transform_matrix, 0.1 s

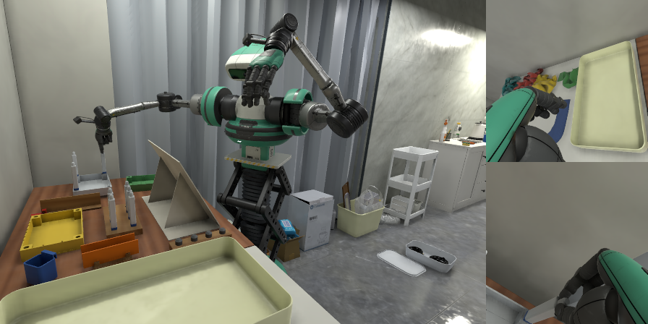R 334 -708 171, -4 -3 -100, -51 -86 5, 0, tips 15 38 124, 16 58 126, 7 45 64, -10 43 57, -22 42 51. L 499 239 462, 1 0 -100, -100 0 -1, 96, tips 15 12 123, 21 -106 124, 4 -106 125, -13 -107 122, -28 -104 102. Base. Camera 1134 553 479, -85 -47 -25, -49 87 4
right matrix: 0.862 -0.506 -0.036 0.334 -0.507 -0.861 -0.033 -0.708 -0.014 0.047 -0.999 0.171; gripper: 0.000; thumb: 0.015 0.038 0.124; index: 0.016 0.058 0.126; middle: 0.007 0.045 0.064; ring: -0.010 0.043 0.057; little: -0.022 0.042 0.051
left matrix: 0.000 -1.000 0.007 0.499 -1.000 0.000 -0.002 0.239 0.002 -0.007 -1.000 0.462; gripper: 0.096; thumb: 0.015 0.012 0.123; index: 0.021 -0.106 0.124; middle: 0.004 -0.106 0.125; ring: -0.013 -0.107 0.122; little: -0.028 -0.104 0.102
base: 0.000 0.000 0.000

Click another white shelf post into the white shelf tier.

right matrix: 0.861 -0.507 -0.035 0.334 -0.508 -0.861 -0.032 -0.708 -0.014 0.046 -0.999 0.170; thumb: 0.015 0.036 0.125; index: 0.016 0.059 0.126; middle: 0.007 0.045 0.063; ring: -0.011 0.042 0.056; little: -0.022 0.042 0.050
left matrix: 0.000 -1.000 0.006 0.500 -1.000 0.000 -0.003 0.239 0.003 -0.006 -1.000 0.461
